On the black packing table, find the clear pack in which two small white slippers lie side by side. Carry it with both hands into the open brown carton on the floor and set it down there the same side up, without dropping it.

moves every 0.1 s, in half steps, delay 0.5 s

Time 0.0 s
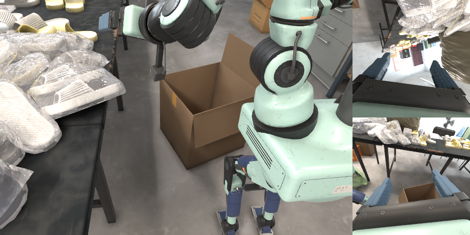C541 R604571485405529494484466593094e670506432 L470556387443536573419464454094e549486379

hold
R499500496503490500500
R499500488509474498496
R497502480514452499500
R497506470522432499497
R499510463526420501500
R504514456527414502497
R509520453526414505500
R513524447527414509497
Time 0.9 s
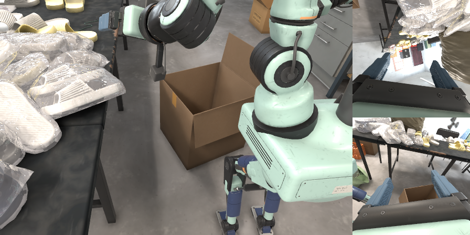C541 R604571484406530484473462588090e669508435 L470556387443536573419464454094e549486379

R514530449528416511500
R513534455533416513497
R509536466534418515500
R503538475537418515500
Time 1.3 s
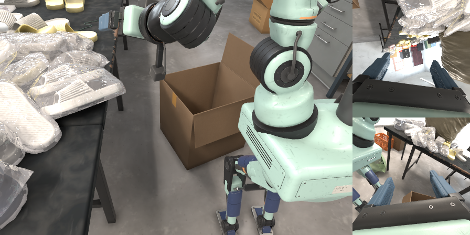C541 R604573477422535447437450560084e665516444 L470556387443536573419464454094e549486379

R499538486538420516500
R495538496541420517496
R491540504543422517500
R488542511545422519500
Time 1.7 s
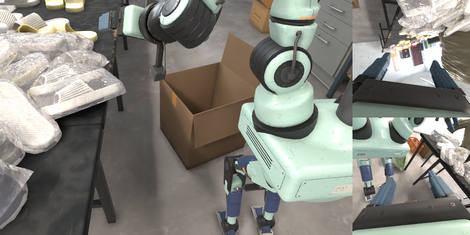C541 R606578469452543423422439515078e658521451 L470556387443536573419464454094e549486379

R483546518545424519500
R478550527546424520500
R469558539547424522500
R459568552548426524497
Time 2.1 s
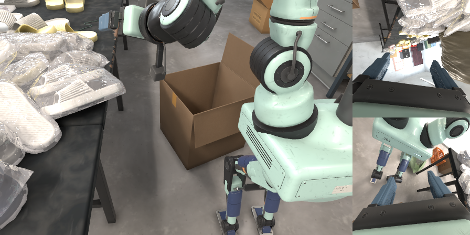C541 R606585468484558420433434465074e650524454 L470556387443536573419464454094e549486379

R447580568551428527500
R432592585551432531500
R420596599551432534500
R412594605549432535500
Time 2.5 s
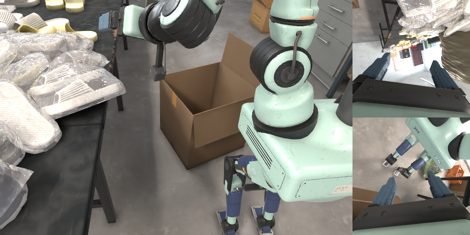C541 R602593472509577437465443426074e642524454 L470556387443536573419464454094e549486379

R414584598544436534500
R423568587537446529500
R443548561527462522500
R468526534
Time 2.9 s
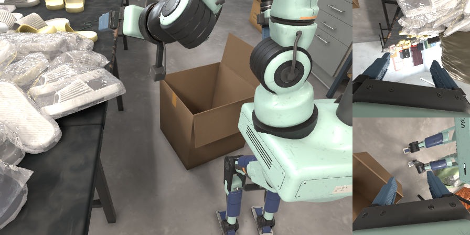C541 R592607485515593466508465407071e635528455 L470556387443536573419464454094e549486379

R488510514508492507500
hold
hold
hold
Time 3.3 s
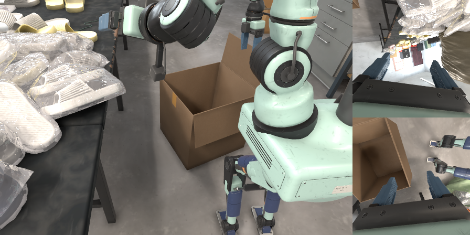C541 R580620499505599491543490410071e629535458 L470556387443536573419464454094e549486379

R500502500
R500506500 L500506500e504506495
R500516497e496516495 L502516499e509514488
R500528497e494530492 L500528497e512526483
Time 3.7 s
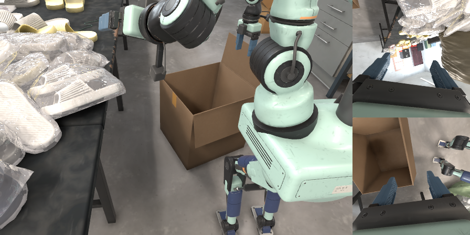C541 R578621501503600495546494412071e629536458 L470556387443536573419464454094e549486379

R500540497e492542489 L500538497e514538479
R500548500e492552489 L499548498e513546480
R500558500e490560490 L500558500e507552480
R500566500e491564492 L500566500e501554482
R500566500e492564493 L501564502e501554484
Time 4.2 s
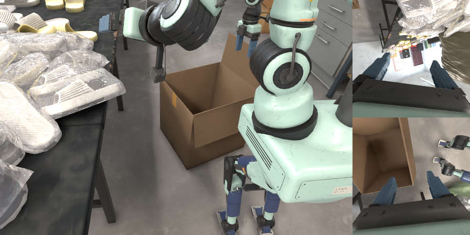C541 R578623501503600494546494412071e629538458 L470558387443537573419464454094e550488377

R500564500e494562495 L500564503e500554487
R500560503e495560496 L500560503e503554490
R498558501e495560496 L500558500e501554492
R498556501e496558498 L500556500e502554493
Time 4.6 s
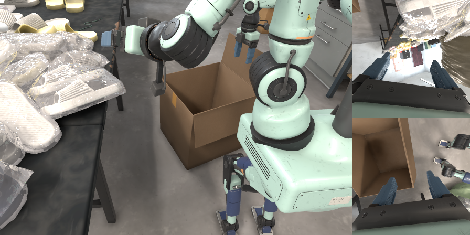C541 R578632501503600495546494412071e628547456 L470567387443536573419464454094e551497374

R500554500e496556498 L500554500e504554495
R501556502e497556500 L500556503e503554498
R501558502e497556500 L498558501e502556499
R501560502e498558501 L498560501e500558500
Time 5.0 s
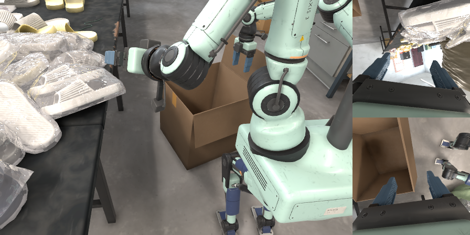C541 R578643501503600495546494412071e627558455 L470578387443536573419464454094e551506372

R500560500e500558503 L500560500e501560502
R500558500e500558503 L500558500e502560503
R498556501e500556503 L501556502e504560505
R500554503e500554503 L501554502e505560504
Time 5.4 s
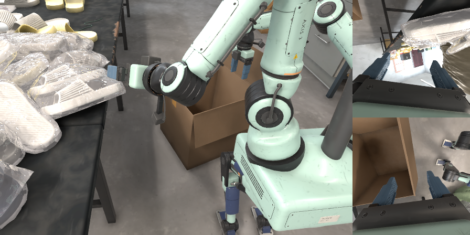C541 R578654501503600495546494412071e626567455 L470589388443536573419464454094e551515371

R498554501e499554506 L500556500e504560505
R500554500e501552504 L500556500e504560505
R500552500e501550504 L500554500e505560506
R501554502e502548506 L500554500e504560505
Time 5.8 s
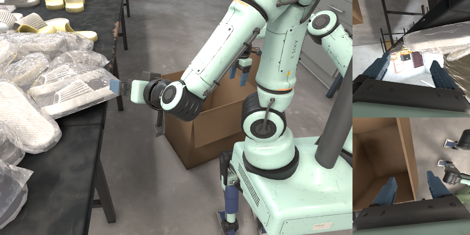C541 R578663501503600495546494412071e626576456 L470598388443536573419464454094e551525372

R500554500e502546506 L500554500e502558503
R500550500e502544506 L500550500e504554502
R499540498e502536503 L499542498e507550500
R500530500e501528502 L499532498e510540497
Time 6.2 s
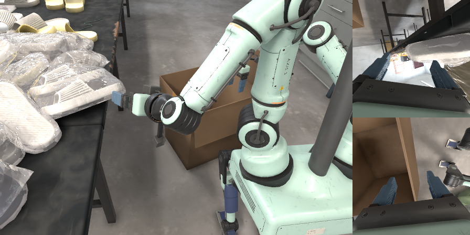C541 R578671501503600495546494412071e627585456 L470606388443536573419464454094e552535373

R500518500 L499520498e508524494
Le505510494
R502504499
hold
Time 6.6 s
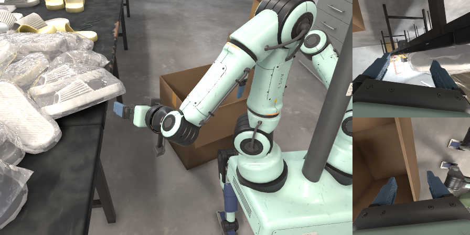C541 R578680501503600495546494412071e627592457 L470615388443536573419464454094e553544373

hold
hold
hold
R498528504
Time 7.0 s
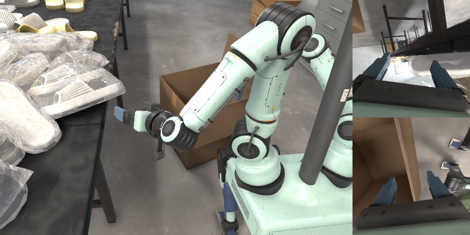C541 R578682501503600495546494412071e627594457 L470617387443536573419464454094e554548372

R498558507500502500500
R499594506
R500612503
R500614500
R500602500500500500500
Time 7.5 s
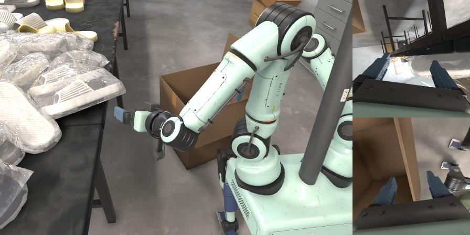C541 R578683501503600495546494412071e627595457 L470617387443536573419464454094e554548372

R500578500
R500556500
R500532500
hold
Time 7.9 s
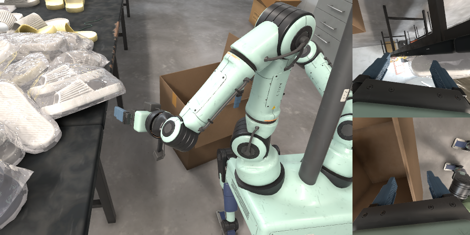C541 R578699502503600494545494411071e624604460 L470617387443536573419464454094e554548372

hold
R500500500500500500460
R500500500500500500460
R500500500500500500460
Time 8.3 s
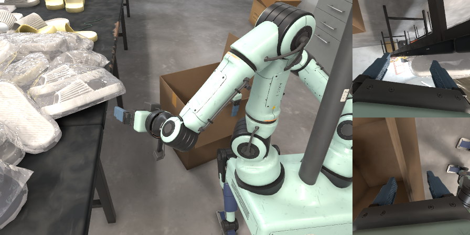C541 R578710502503600494546494411071e622611462 L470617387443536573419464454094e554548372

R500500500500500500468
hold
L502500499
hold
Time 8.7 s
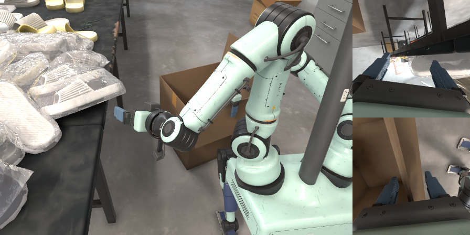C541 R578711502503600494546494411032e622612462 L470617387443536573419464454094e554548372

hold
R493482513
R485466519499500498500
R476456498
R473462458
R475470418504500502500
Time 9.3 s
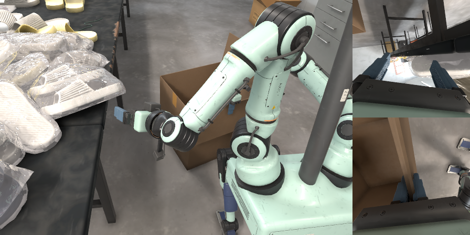C541 R578711502503600494546494411014e622612462 L470617387443536573419464454094e554548372

R480480397505496504500
R484490394
R489498400
R498508418
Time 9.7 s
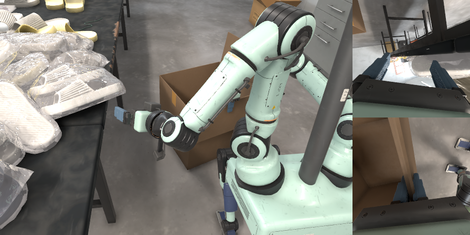C541 R576707502504600491545490411014e620611461 L470617387443537573419464454094e554548372

R507516434
R518518444
R522516446505498504500
R520514454
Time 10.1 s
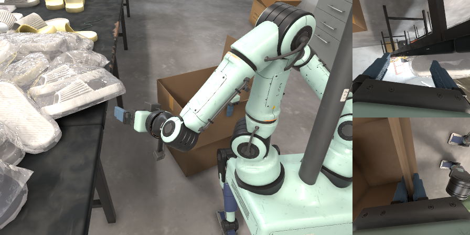C541 R572705484504600491546490412014e620600458 L470617387443536573419464454094e554548372

R515514463504500502500
R510510480504500502500
hold
hold
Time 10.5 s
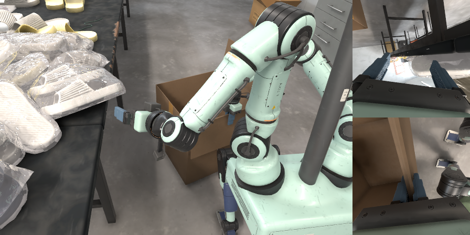C541 R574708474503600493546492411014e620596456 L470617387443537573419464454094e554548372

hold
R500500500500500500540
R500500500500500500540
R502502499500500500540
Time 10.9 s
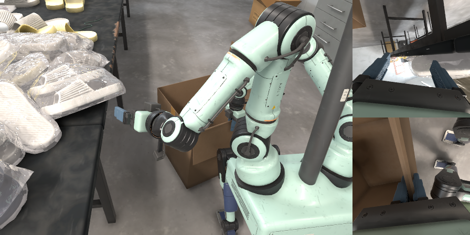C541 R576711468503600494546494411014e620594455 L470617387443536573419464454094e554548372

R502502499500500500518
hold
hold
R500496500 L500502500499502498500
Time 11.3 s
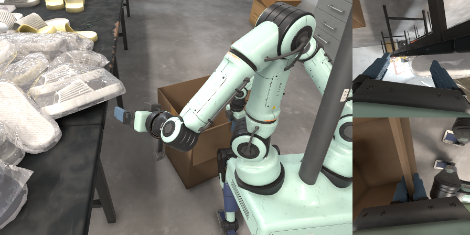C541 R576710468503600494546494411044e620594455 L470617387443536573419464454094e554547372

R501474502 L505504494493518498500
R500446500 L512510483484538495500
R498410501 L521516471473560491500
R497384500 L528522464463576485500
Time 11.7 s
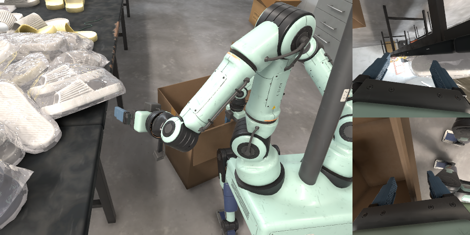C541 R576710468503600494546494411072e620594455 L470617387443536573419464454094e554548372

R492370496503498500500 L532522463458586482500
R483370491506496505500 L534522462456588478500
R456384478515488513500 L533518465453588475500
R427400467524480522503 L532516466449586473500
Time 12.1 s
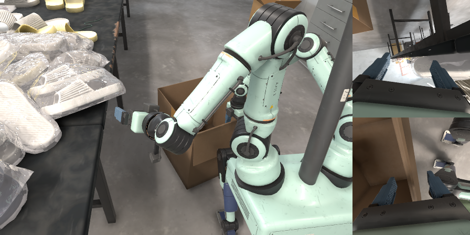C541 R576703468503600494546494411072e622590453 L472618385457543579411463471094e546548373

R402420457533474527500 L531510471447584470500
R388432452537470532504 L530506477446582468500
R382436447538470536500 L531496481444582472500
R382436447535468539504 L535484483445582477500
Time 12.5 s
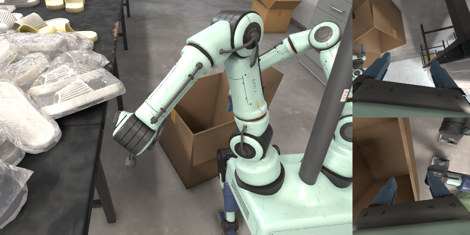C541 R572680467498600500549501413072e629577446 L478622378508568573408476532094e527554380

R382430444529470541500 L542470486447586487500
R385426445523470540504 L546458485454588495500
R386424443518472539500 L547446486460592508500
R385424442512472539500 L542436488467594515500
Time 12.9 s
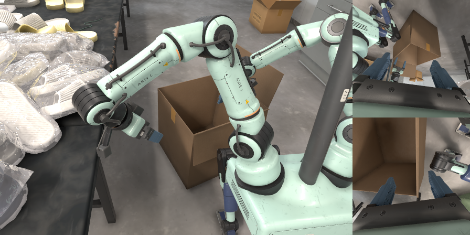C541 R556669460482597517559525423078e626569437 L482623374544580541429503570094e520558386

R385424439511470537500 L516428491475594527500
R385424439508470537505 L483422491481594535500
R387426438508470534500 L444420492489592541500
R387426438508470534500 L415418494494590548500
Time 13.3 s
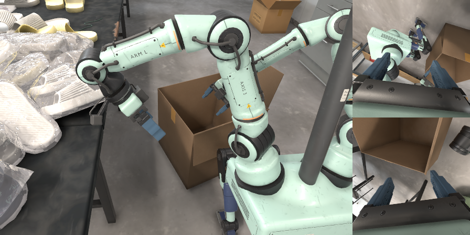C541 R534656450454585526562552441086e623564430 L491616372554583486477531592094e530552377

R386428436508468534500 L390416498499586551500
R386428436508466534503 L374414500503586553500
R386426436508464534500 L361414506504586555500
R387426435509460536500 L351414513501586554500
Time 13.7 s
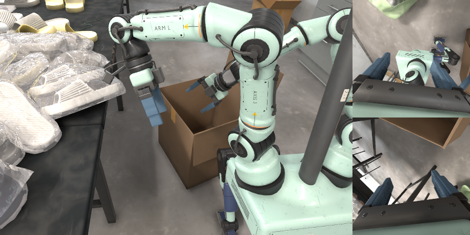C541 R517645441436574521560565453091e619563426 L489605371526587458516539591094e542550364

R386424433512454539500 L344418523494586552500
R390420435516446541500 L340424537488588550500
R393414433518440544500 L338436555475586547500
R401412432520438545500 L343448567467582543500
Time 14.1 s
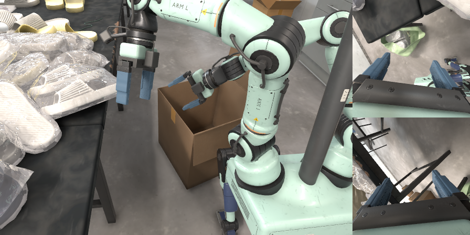C541 R498633431420559511554578468094e612564424 L469591371477588458545548575094e545551355

R417422438518444544500 L363464572462568536500
R434436450514454537500 L391478565463554528500
R460460468509470526500 L433490544475534519500
R481480485 L465496524
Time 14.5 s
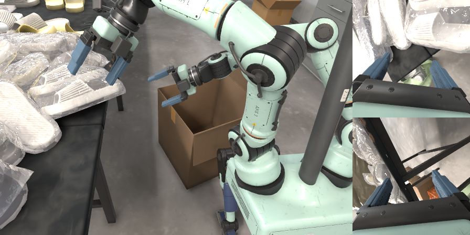C541 R480621419409540490541590489094e604573430 L443578376437574476560566545094e541553350

hold
hold
L500502500
R498500501
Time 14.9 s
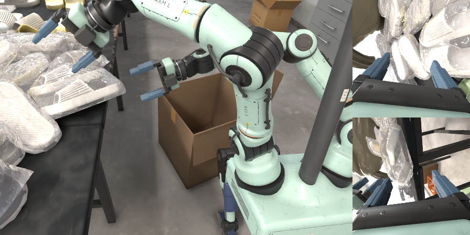C541 R468609410409523466522597507094e595583432 L424573387419557488556582510094e533554354

hold
hold
R500500500 L500504500
L500508500
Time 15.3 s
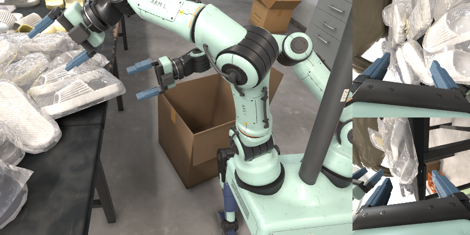C541 R467609409409521465520598508094e594584432 L423573388417555489555583507094e533554354

L500512500
L500514500
L500516500
L500516500
L499514498
L499514498
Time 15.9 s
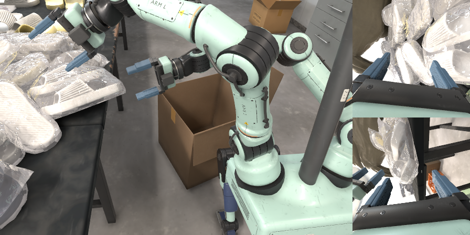C541 R467609409409521465520598508094e594584432 L423574388418556489555583507094e533554354

L500514500
L500514500
L500512500
L500512500
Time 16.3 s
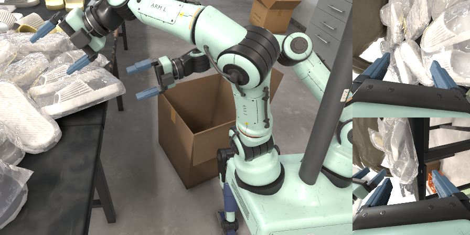C541 R467608409409521465520598508094e594584432 L423576388418556489555583507094e533554354

L500512500
L500512500
L500512500e496502495
L500512500
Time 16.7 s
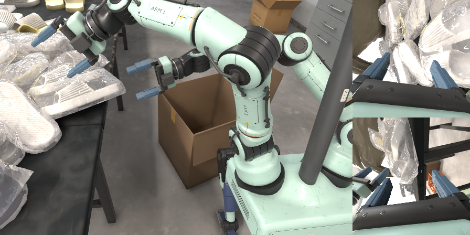C541 R467608409409521465520598508094e594584432 L423578388417555489555583507094e534554354

L501512502
L502514499
L500514500
L500514500
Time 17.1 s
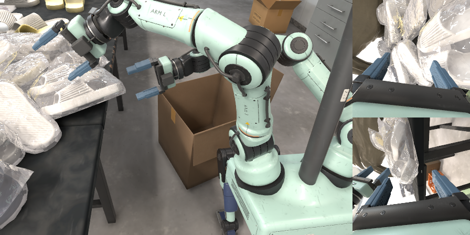C541 R467608409409521465520598508094e594584432 L423580388418556489555583507094e534554354

L500500500
hold
L498498501
hold
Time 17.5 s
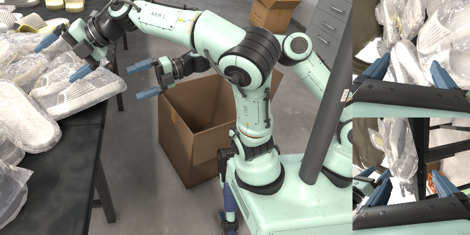C541 R467608409409521465519598508094e594584432 L423582388417555489555583507094e534554353

hold
hold
R480500493 L498504501
R459500483 L498506501
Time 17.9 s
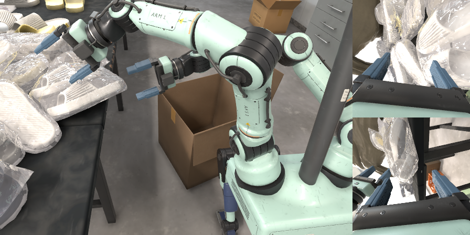C541 R467608409409521465519598508094e594584432 L423582388417555489555583507094e534554353

R441500475
R434500473 L500506500
R438500475
R445500477
R455500481
